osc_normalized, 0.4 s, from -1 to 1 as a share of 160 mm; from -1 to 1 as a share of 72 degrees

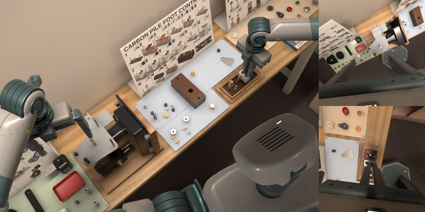R 540 -239 76, 0 0 -100, -94 -34 0, 12. L 361 450 400, 0 0 -100, 0 -100 0, 128. Base. Camera -54 238 1260, 44 -7 -90, -33 -94 -9

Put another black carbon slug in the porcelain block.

[-0.003, -0.001, -0.009, 0.000, 0.000, 0.000, 1.00, 0.000, 0.000, 0.000, 0.000, 0.000, 0.000, -1.00, 0.000, 0.000, 0.000]
